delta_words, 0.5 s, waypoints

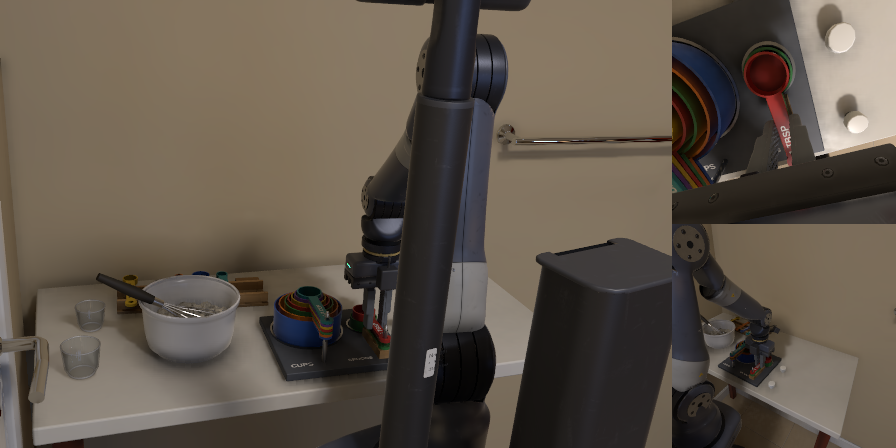R 110 594 1143, 0 100 -1, 95 0 31, 15. Base. Camera 1491, 2 35 94, 100 -7 0

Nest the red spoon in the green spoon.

R left 1 down 6 tipaway 0 open 15
